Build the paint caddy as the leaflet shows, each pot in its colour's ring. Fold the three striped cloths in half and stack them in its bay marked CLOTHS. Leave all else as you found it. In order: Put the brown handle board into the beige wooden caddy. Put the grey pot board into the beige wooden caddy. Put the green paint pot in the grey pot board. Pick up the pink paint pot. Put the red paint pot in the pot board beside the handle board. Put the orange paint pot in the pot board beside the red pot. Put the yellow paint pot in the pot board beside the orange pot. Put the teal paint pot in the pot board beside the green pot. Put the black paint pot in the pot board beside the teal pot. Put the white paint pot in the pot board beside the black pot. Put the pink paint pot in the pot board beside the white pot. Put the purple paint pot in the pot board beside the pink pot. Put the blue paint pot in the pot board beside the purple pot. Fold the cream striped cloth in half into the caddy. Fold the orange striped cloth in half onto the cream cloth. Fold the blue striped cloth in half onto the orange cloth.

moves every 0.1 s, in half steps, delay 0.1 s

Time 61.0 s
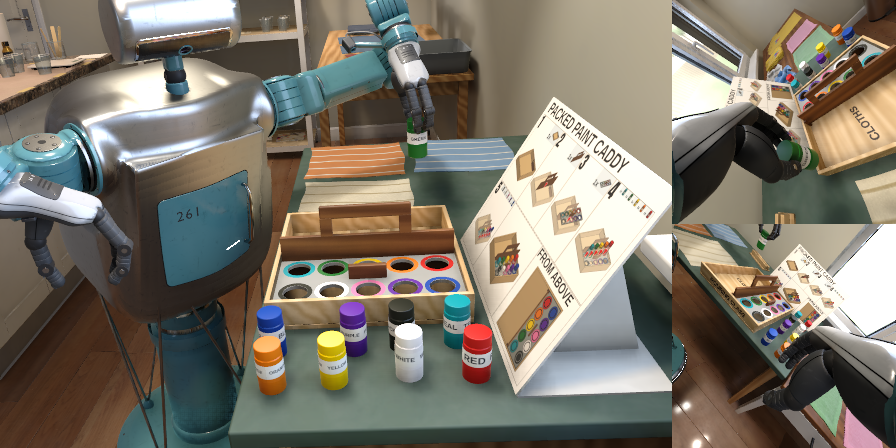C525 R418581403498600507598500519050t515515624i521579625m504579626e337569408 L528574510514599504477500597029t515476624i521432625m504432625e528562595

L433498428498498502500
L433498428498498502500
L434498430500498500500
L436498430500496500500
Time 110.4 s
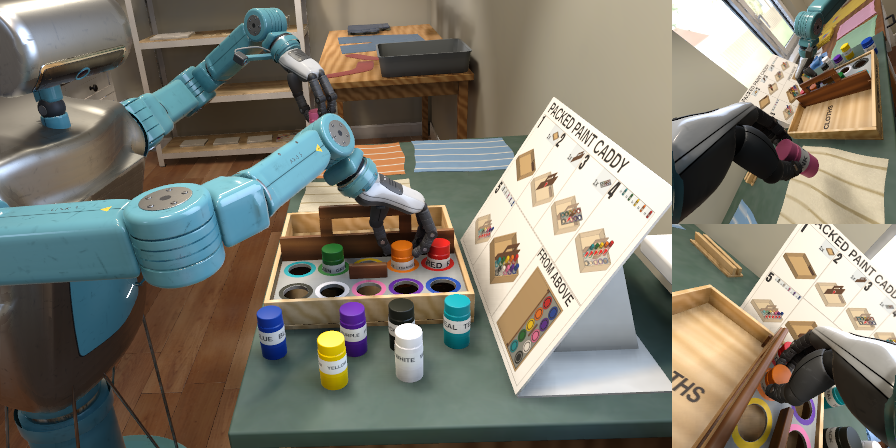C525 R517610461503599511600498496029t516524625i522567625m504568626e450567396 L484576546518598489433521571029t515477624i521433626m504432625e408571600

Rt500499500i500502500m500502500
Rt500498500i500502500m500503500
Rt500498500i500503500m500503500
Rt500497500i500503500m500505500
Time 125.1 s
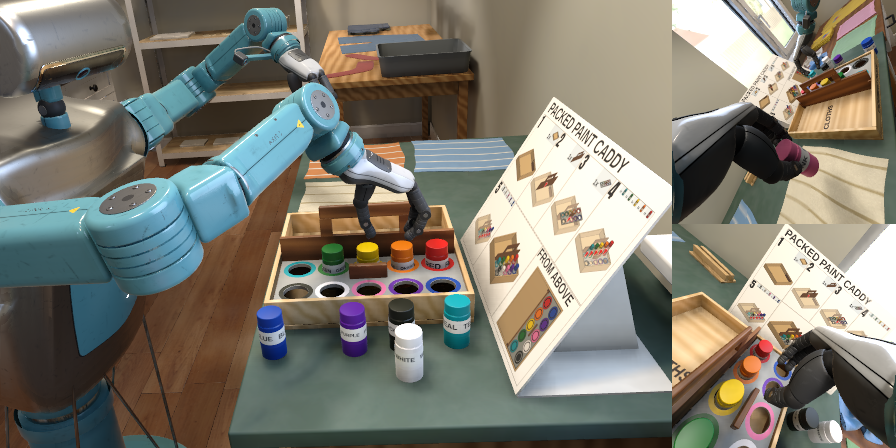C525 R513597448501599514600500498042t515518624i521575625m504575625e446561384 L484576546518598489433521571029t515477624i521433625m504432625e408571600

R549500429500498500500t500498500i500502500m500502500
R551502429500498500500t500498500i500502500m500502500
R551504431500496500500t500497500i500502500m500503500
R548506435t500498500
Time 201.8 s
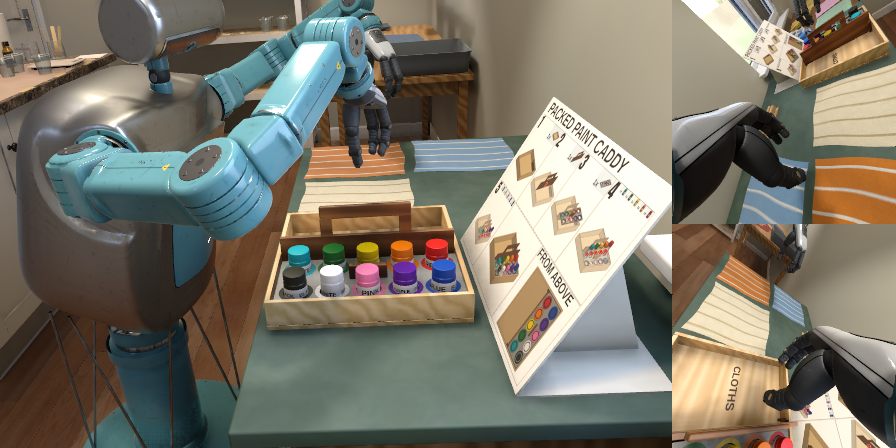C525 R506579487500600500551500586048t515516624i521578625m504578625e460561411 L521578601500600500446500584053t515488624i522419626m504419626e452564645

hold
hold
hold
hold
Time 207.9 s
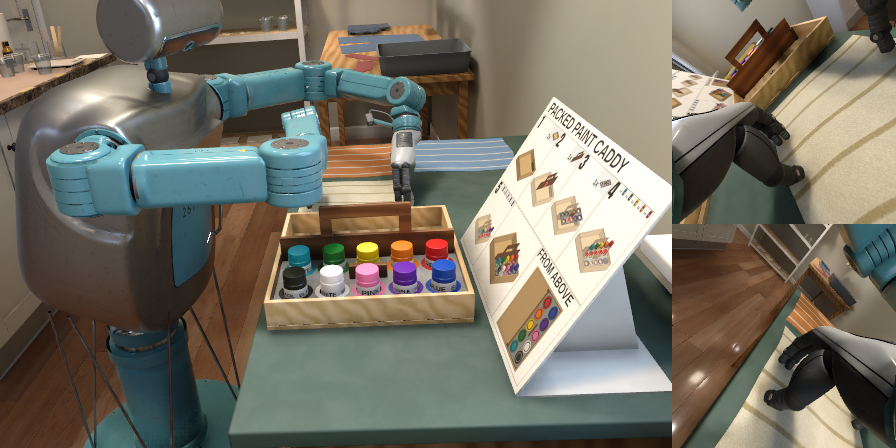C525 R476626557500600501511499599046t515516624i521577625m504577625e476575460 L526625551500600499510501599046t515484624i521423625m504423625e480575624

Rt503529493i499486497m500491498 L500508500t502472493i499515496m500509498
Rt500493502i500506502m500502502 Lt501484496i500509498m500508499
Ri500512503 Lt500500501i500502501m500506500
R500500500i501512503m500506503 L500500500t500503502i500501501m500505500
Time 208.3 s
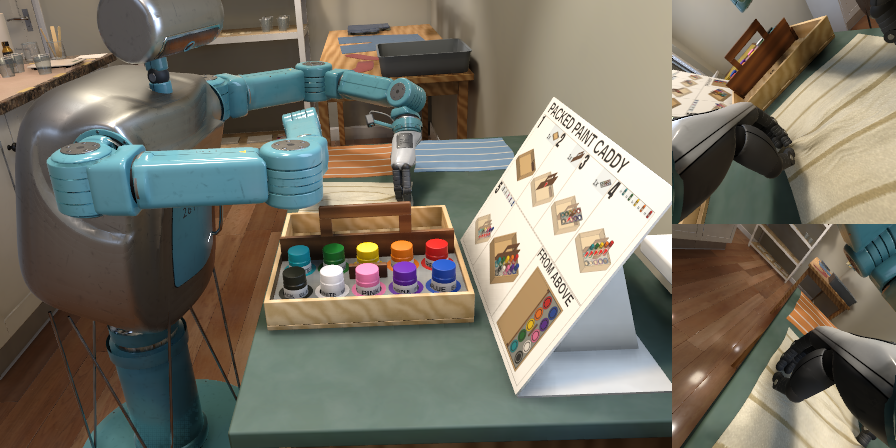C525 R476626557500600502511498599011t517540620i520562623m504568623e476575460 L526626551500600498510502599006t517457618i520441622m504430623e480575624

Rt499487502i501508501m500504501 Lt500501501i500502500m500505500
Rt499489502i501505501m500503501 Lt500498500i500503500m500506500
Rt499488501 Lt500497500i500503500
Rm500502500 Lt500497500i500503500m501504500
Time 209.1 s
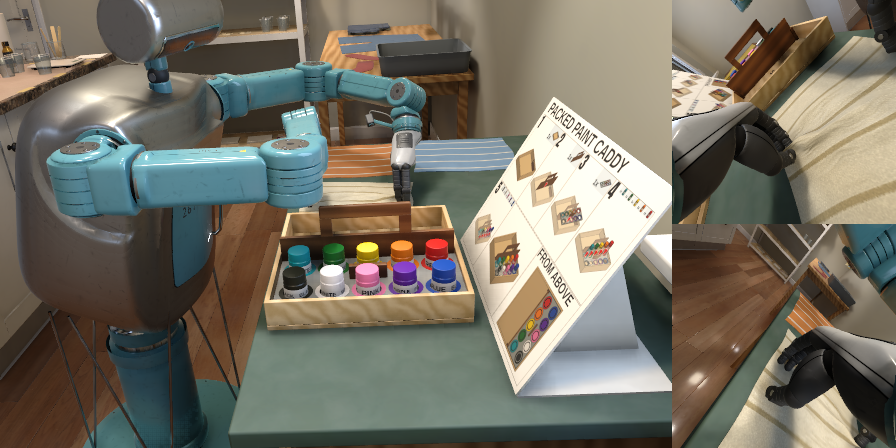C525 R476625557500600502511498599038t515522624i522576626m504574626e476575460 L526626551500600498510502599003t516459621i521443623m504438624e481575624

R502508498t500504500i500492499m500494499 L502506500t502483492i500513495
Rt500504500i500492499m500494499 Lt502483492m500506498
Ri500492499m500494499 L500508502t502482492i498514494m500506498
R502506500t500505500m500495500
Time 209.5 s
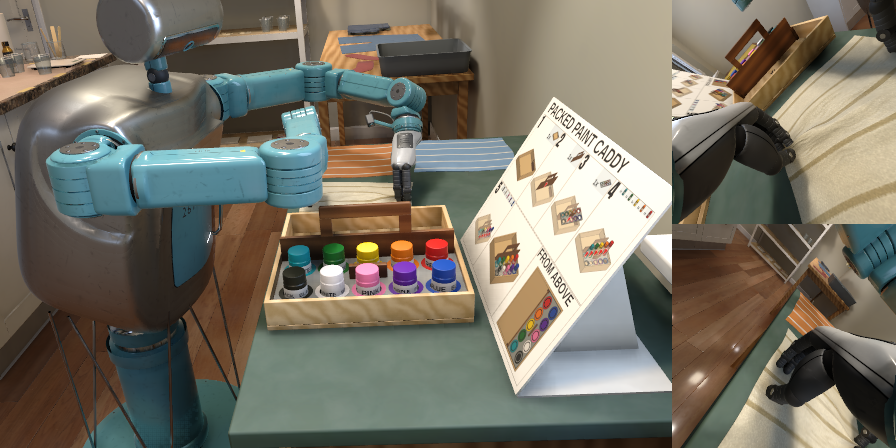C525 R476625557500600502511498599029t515524624i521567626m504567625e476575460 L526626551500600498510502599000t516458621i522444624m504443623e481575624

Rt500505500i500495500m500496500
R502506500t500506499i500496500m500496500 Lt503481492i500515494
Rt500502499i500496500m500495500 Lm501506498
Ri500495500
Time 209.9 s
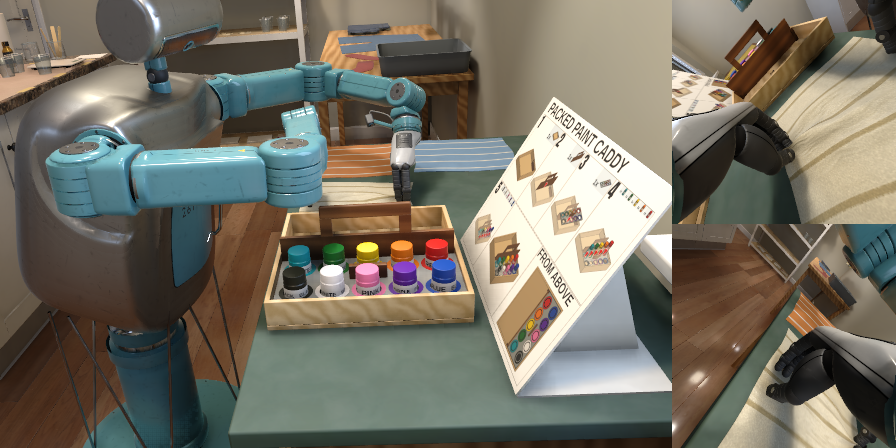C525 R476625557500600501511499599021t515525625i521560625m504561625e476575460 L526626551500600498510502599000t516458621i521444624m504443623e480575624

R502504502t500501500m500495500 Lt502480491i498516494
Ri500495500m500495500 Lm500506498
Ri500494500m500495500 L498508502m500507497
R502506500i500494500m500495500 L498508502t502479490i498516493
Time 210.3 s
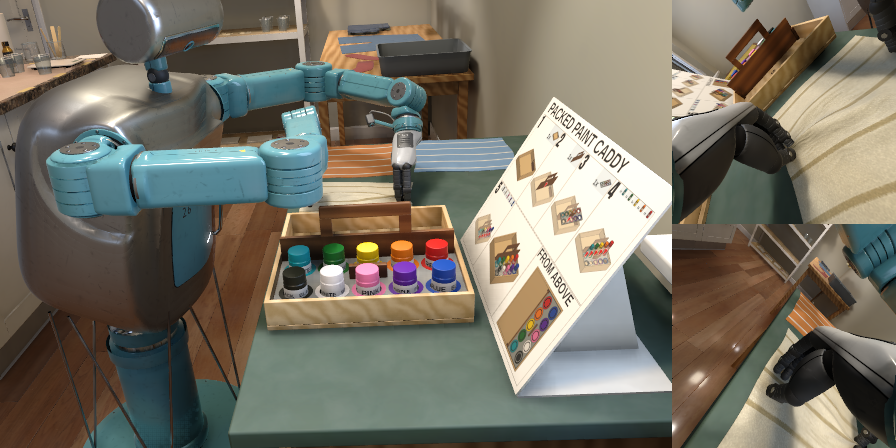C525 R476625557500600502511498599017t515524625i521556626m504555625e476575460 L527626551500600498510502599000t516458622i522445624m505444624e481575624

Ri500494499m500495500 Lm500507497
Ri500493498m500495500 Lt502478490i497516493
Rt500507499i500496499m500499500
Rt501518496i499491497m500497498
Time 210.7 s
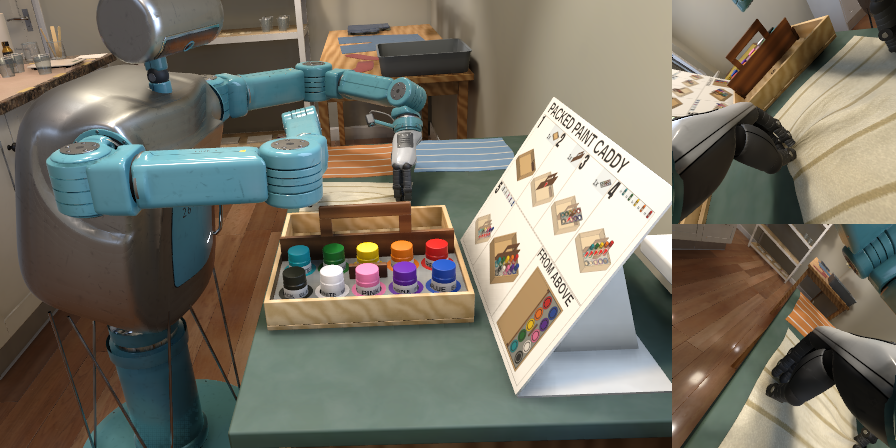C525 R476625557500600502511498599010t515524625i521549625m504549625e476575460 L527626551500600498510502599000t517458622i523445624m504446623e481575624

Rt503529491i498485493m501494496 Li499517493
Rt503532488i498483491m501492495
R500504502t503525490i498485492m500493496 Lm501506498
Rm500495498
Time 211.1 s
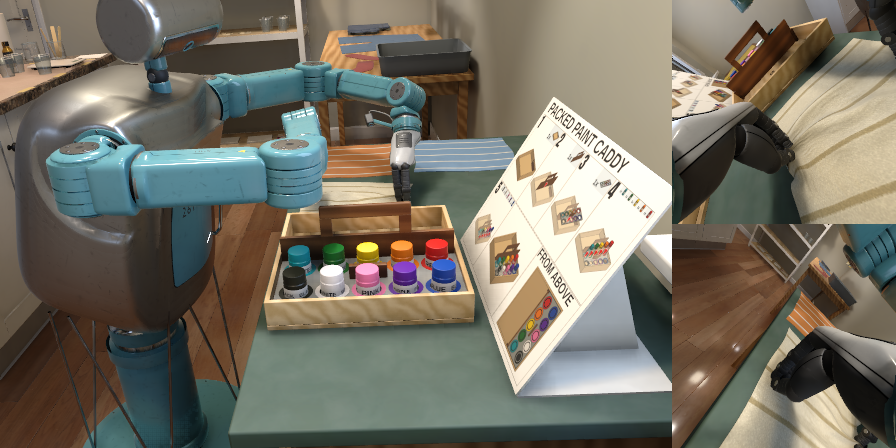C525 R476626557500600502511498599000t515537622i521544623m505544622e476575460 L526626551499600498511502599000t514458622i519445625m504446623e480575624

R502504502 L504506501t504477490
R502506502t504524490m501495498 Li501517492
Rm500494497
Lm500507497
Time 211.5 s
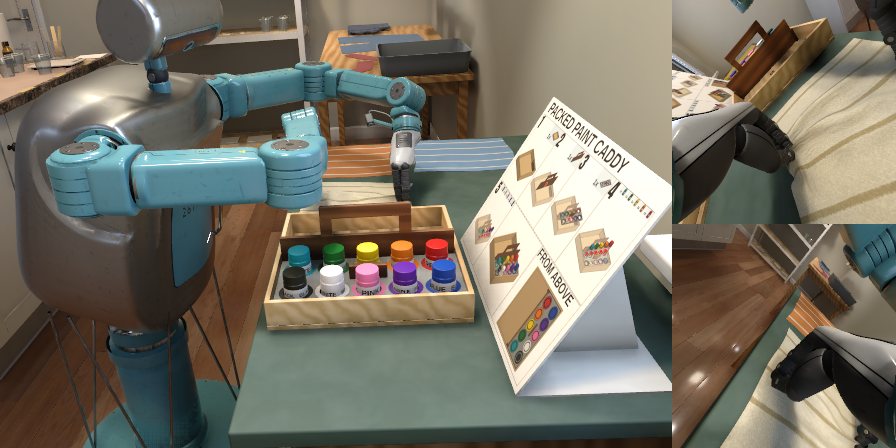C525 R476626557500600502511498599000t514537623i521544623m505543623e476575460 L526626551500600498510502599000t515458623i520445625m504446624e480575624

Lt502477489m500507497
hold
Lt501476489i494517493
hold
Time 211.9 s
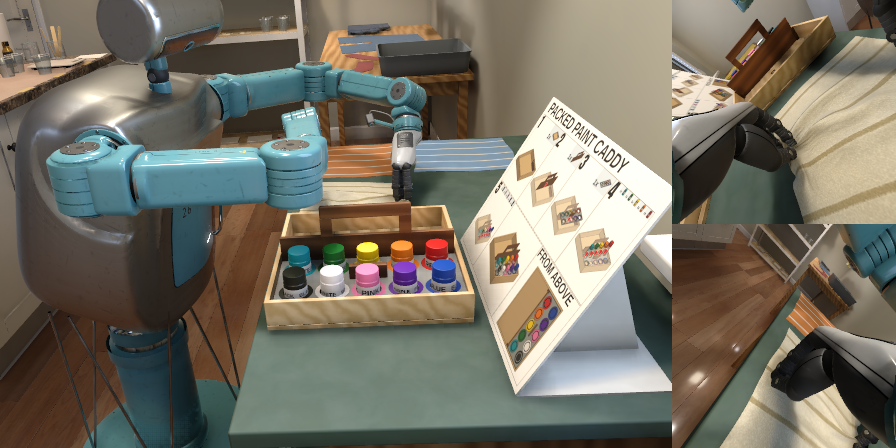C525 R476626557500600502511498599000t515537623i521544623m506543623e476575460 L527626551500600498510502599000t517458623i525446625m504448623e481575624

Li497518492
Li502520491m501505497
Li503521491m501505498
hold
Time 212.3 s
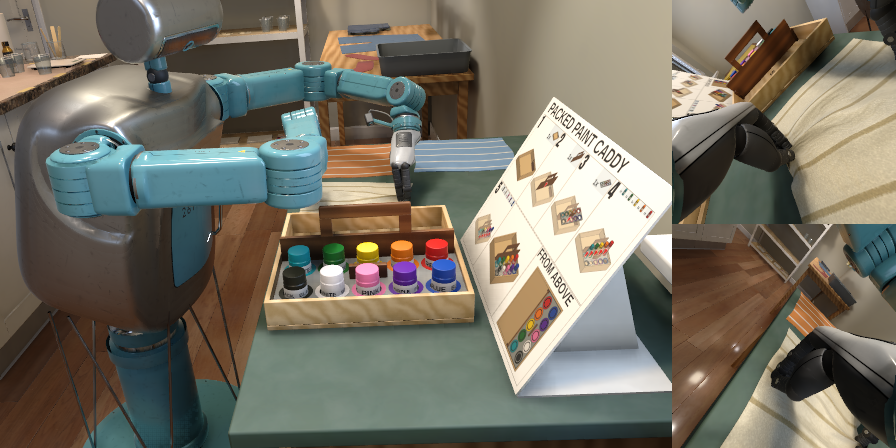C525 R476626557500600502511498599000t515537623i521544623m506543623e476575460 L526625551500600498510502599000t515457623i518444626m503449623e480575624

Lm501505498
Lt501476488
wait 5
R502498502 L498504500
R502492502t503523491i498485492m499495497 L498500500
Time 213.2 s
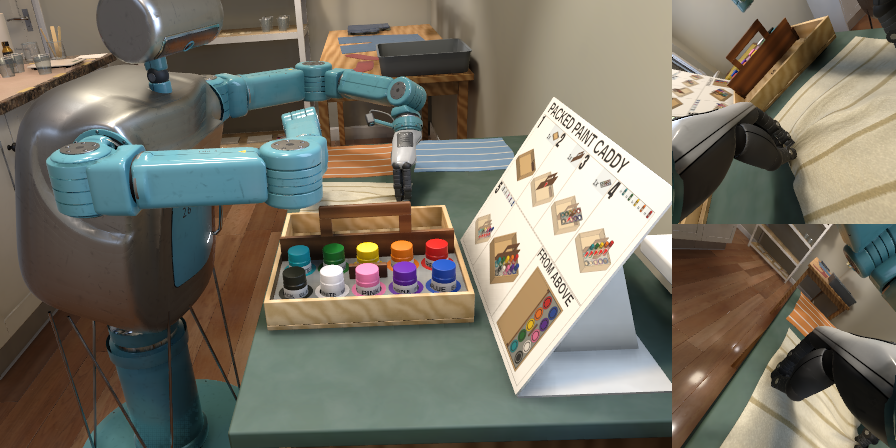C525 R476626557500600502511498599000t515537623i521544623m506543623e476575460 L527625551500600498510502599000t518457623i522445626m504449623e481575624

R505488503t502511497i500499499m498505501 L498496500
R505490503t501486502i502523504m499525504 L498492500
R505496503t500467502i502541502m500541503 L500488500
R503500504t500465502i500536501m499538501 L500490500
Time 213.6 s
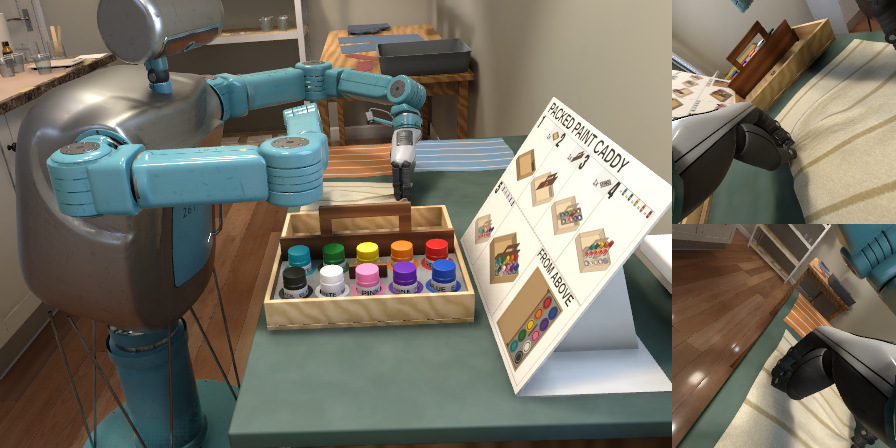C525 R477624557500600502511498599000t515538623i521550625m505550624e477575460 L526625551500600498510502599000t518457623i523445626m504449623e480575624

Rt500477500
Ri499511499m499510499
hold
hold
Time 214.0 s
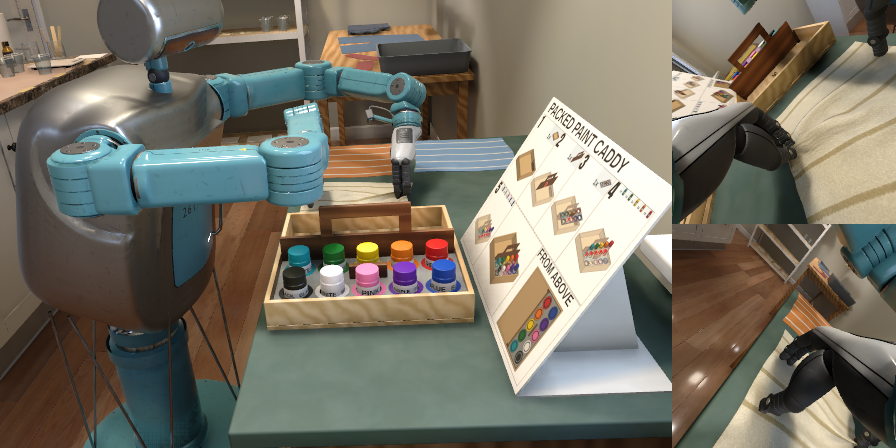C525 R477624558500600502511498599067t515505625i522586626m504588626e476575461 L526623551500600498510502599000t518457623i523445626m504449623e480574624

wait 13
R500502500
R500506500
R500508500
R500508500
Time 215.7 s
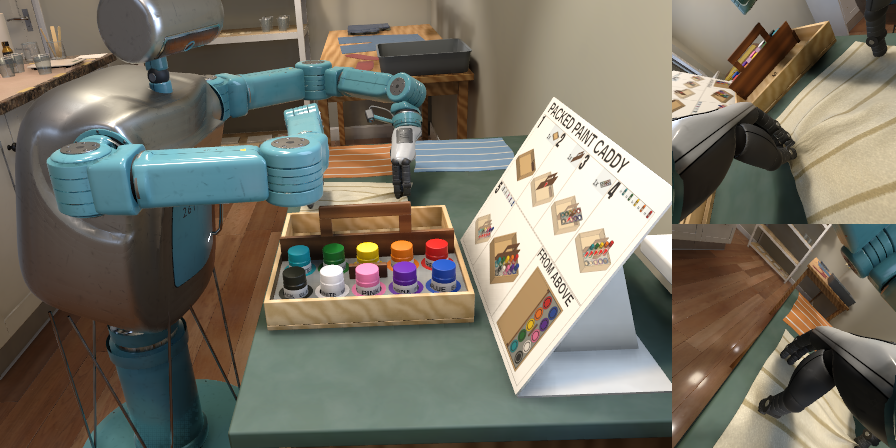C525 R477625558500600502511498599070t515504625i522589626m504589626e476575461 L526623551500600498510502599000t518457623i523445626m504449623e480574624

R500508500
R500510500i499502500
R500512500t500505500i499499500m500498499
R502510498t501511500i499495500m500496499
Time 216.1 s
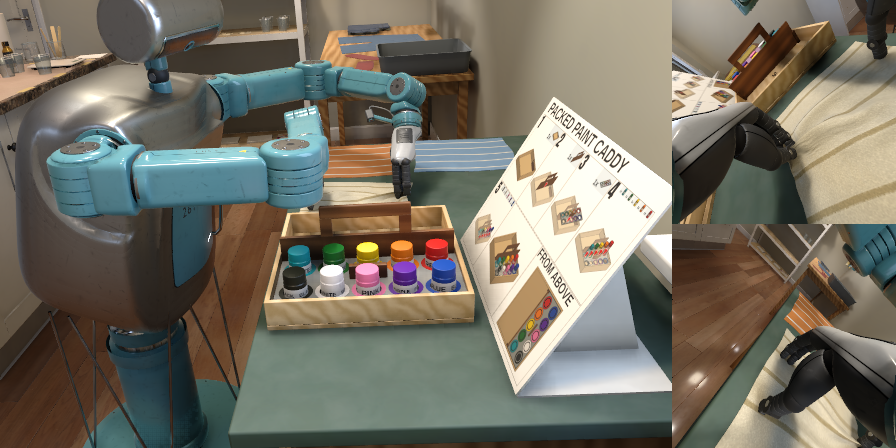C525 R477625558500600502511498599071t515503625i521590626m504589626e476576461 L526623551500600498510502599000t518457623i523445626m504449623e480574624

R502508498t501516500i500492500m500495499
Rt501514500
Rt501510500i500495500
Rt500508500i500498500
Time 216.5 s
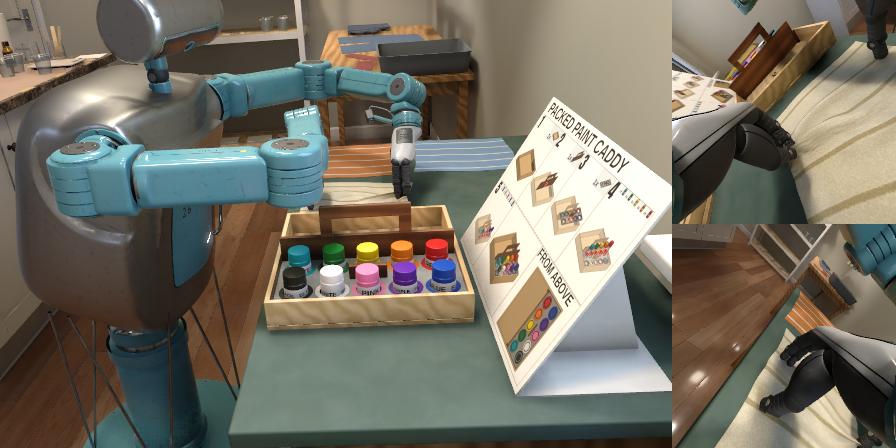C525 R477626558500600501511499599064t515506625i521586626m504584625e476575461 L526623551500600498510502599000t518457623i523445626m504449623e480574624

R500506502t501515499i500493499m500496500
Rt501525497i500487498m500493499
Rt502532495i500483498m500491499
Rt502531494i500484498m500489499
Rt502523494i500486498m500488499
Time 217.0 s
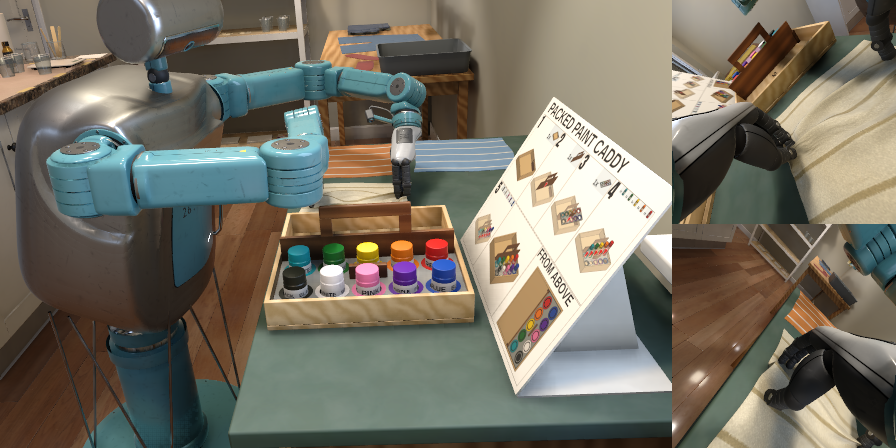C525 R477626558500600501511499599046t515517624i521576625m504579624e476575461 L526623551500600498510502599000t518457623i523445626m504449623e481574624

Rt501514496i500486497m500488499
R502504498t501509498i500488497m501490499
R502506498t501507498i499490497m501492499
Rt501509497i499489497m500493499
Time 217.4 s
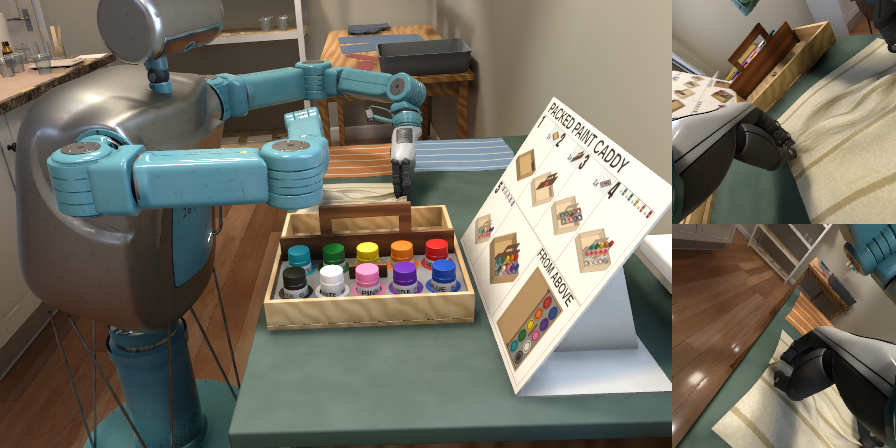C525 R477626558500600502511498599004t517544618i521562623m504565623e476576461 L526623551500600498510502599000t518457623i523445626m504449623e480574624

R500506498t501510496i499488497m500493499
R502508498t501511496i500487497m500493499
Rt501512495i500486496m500493498
Rt501514495m500493498
Rt501515494i499485495m500493498
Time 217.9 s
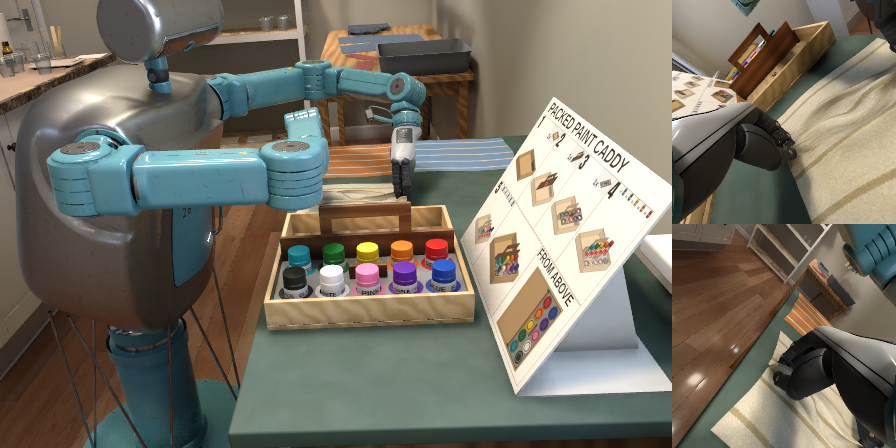C525 R477626558500600503511497599001t517543620i521561624m504558624e476576461 L526623551500600498510502599000t518457623i523445626m504449623e480574624

R500508498
Rt501515493i499484494m501492497
Ri499483494
Rt501516493
R499508496
hold
Rm500492497
hold
R501504496i499482494 L502494500
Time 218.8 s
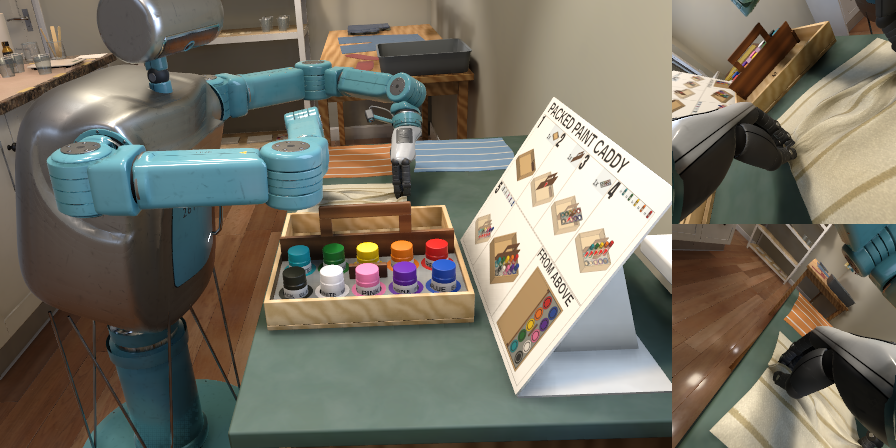C525 R477626558500600503511497599000t517544621i521561625m505557625e476576461 L526623551500600498510502599000t518457623i523445626m504449623e480574624

R499496496 L502486500
R499482494t502517492m500492496 L500476498
R499466496498498500500t502518492i500482493m500492496 L500466498
R500452498498498500500 L500456500
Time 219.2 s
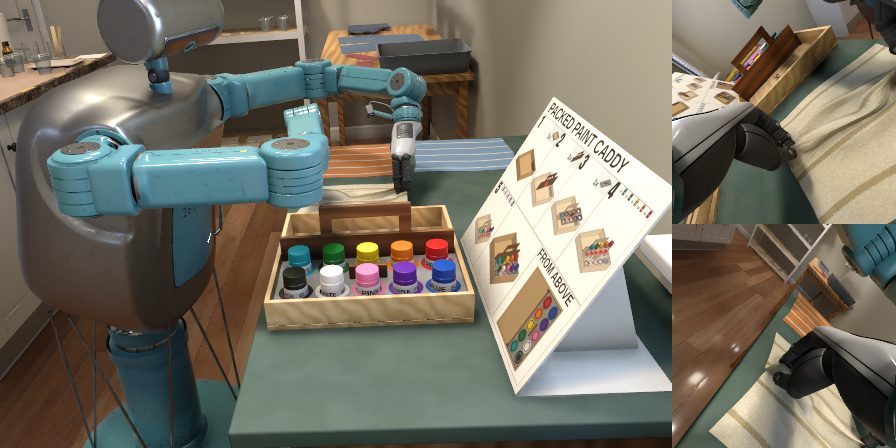C525 R477623557500600502511498599000t516544621i520559625m505556624e476575460 L526619551500600498510502599000t518457623i523445626m504449623e481573624

R500444498 L500448500
R499440496498500500500e500460500 L502442500
R501440494m500491496e498442498 L502442498
R501442492498498500500e493432493 L501444496502498500500e503472493
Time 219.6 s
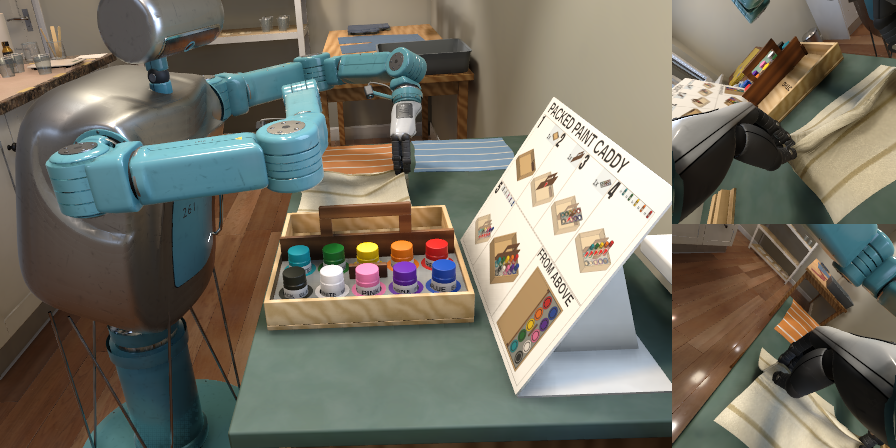C525 R477611557500600500510500600000t517544621i522559625m505556624e477568460 L527608551500600498510502599000t518457623i523445626m504449623e481570623

R500444486e490434489 L501448492e505470491
R500452478t501519491e489440482 L501452484
R503458471498500500500e489452471 L502458475
R502462463e491466469 L503460467500498500500
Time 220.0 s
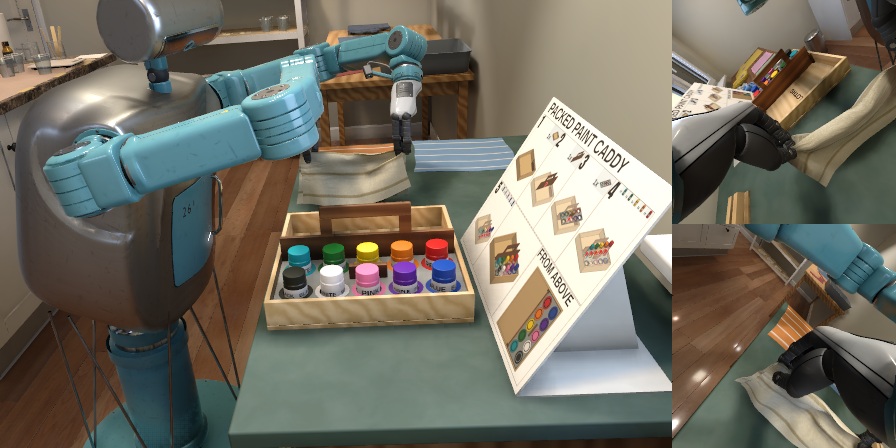C525 R477600553500600500509500600000t517544621i522559625m504556625e475555458 L527597548500600499509501600000t518457623i523445626m504449623e482564621

R501466455498498500500e493482459 L502464461
R502468451e492488455 L503468455
R504470449500498500500e492492453 L502472451500498500500
R501474447500498500500e490492451 L502476449
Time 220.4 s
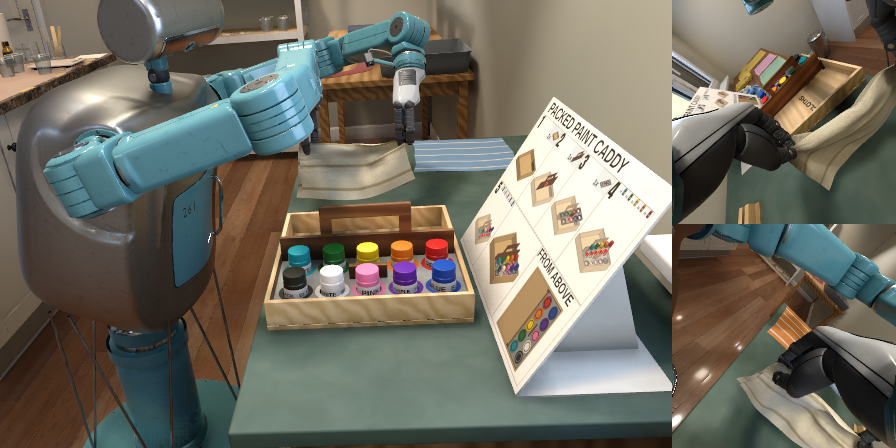C525 R478593543500600499508501600000t517544621i522559625m504556625e473549449 L527590540500600499508501600000t518457623i523445626m504449623e486560615

R501478445 L501480447
R503482443498498502500 L501482447500498498500
R501488443 L501488445
R503492443500498500500 L503494445500498500500
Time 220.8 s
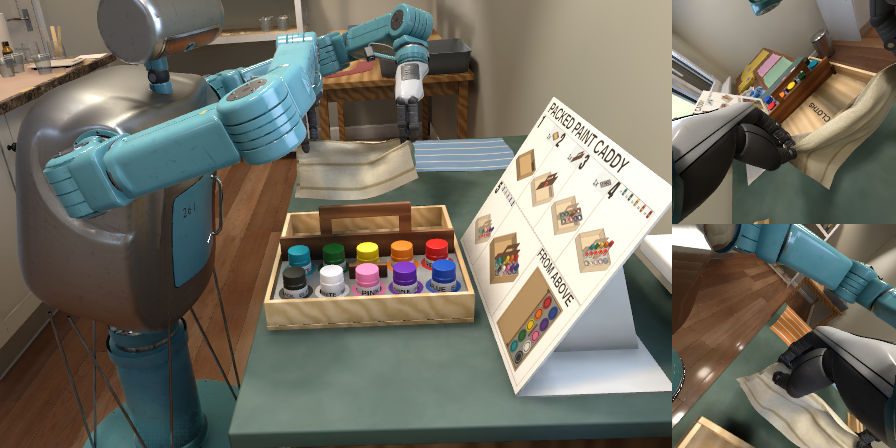C525 R478588531500600499507501600000t517544621i522559625m504556625e471549438 L528585528500600500507500600000t518457623i523445626m504449623e490557607

R500498441 L503496443
R500500439 L501498443
R502500439 L501502443e511488456
R502502441498498500500 L501504443500498500500
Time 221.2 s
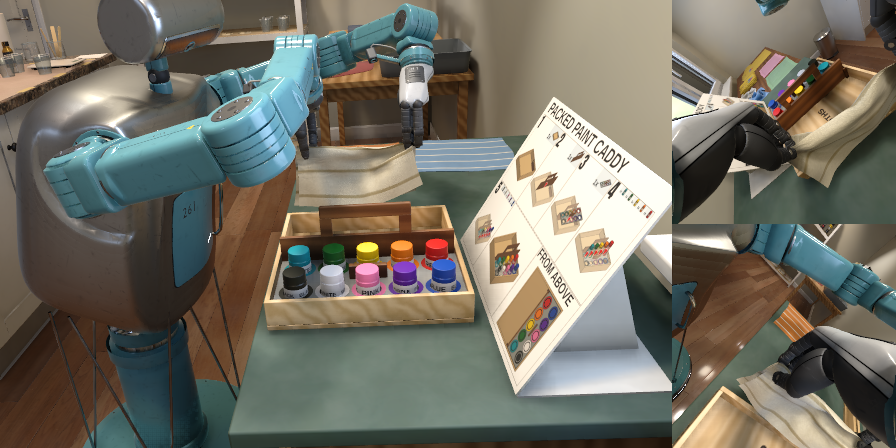C525 R478588520500600499506501600000t517544621i522559625m504556625e468552427 L528585518500600500506500600000t518457623i523445626m504449623e493556597

R500502441 L500502441
R500500439 L500502441
R500500439 L500502441
R502502439 L501502443500498498500
